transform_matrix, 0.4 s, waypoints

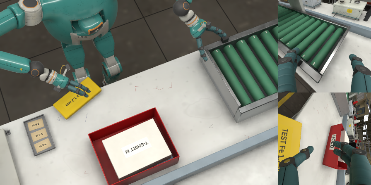R 465 -146 128, 52 66 -54, 51 27 82, 52, tips 0 -38 145, 12 31 147, -12 31 147. L 518 465 205, 63 43 -65, 53 -85 -6, 126, tips 0 75 145, 12 -74 147, -12 -73 147. Camera 1337 -212 1767, -42 16 -89, 39 92 -2
right matrix: -0.684 0.511 0.521 0.465 0.703 0.268 0.659 -0.146 0.197 0.817 -0.542 0.128; gripper: 0.052; thumb: 0.000 -0.038 0.145; index: 0.012 0.031 0.147; middle: -0.012 0.031 0.147
left matrix: 0.574 0.525 0.628 0.518 0.301 -0.849 0.434 0.465 0.761 -0.060 -0.646 0.205; gripper: 0.126; thumb: 0.000 0.075 0.145; index: 0.012 -0.074 0.147; middle: -0.012 -0.073 0.147

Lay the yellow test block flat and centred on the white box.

right matrix: -0.737 0.483 0.474 0.414 0.636 0.258 0.727 -0.169 0.229 0.837 -0.497 0.105; gripper: 0.041; thumb: 0.000 -0.029 0.145; index: 0.012 0.025 0.146; middle: -0.012 0.026 0.146
left matrix: 0.574 0.526 0.628 0.518 0.302 -0.848 0.435 0.465 0.761 -0.061 -0.646 0.205; thumb: 0.000 0.076 0.146; middle: -0.012 -0.074 0.147
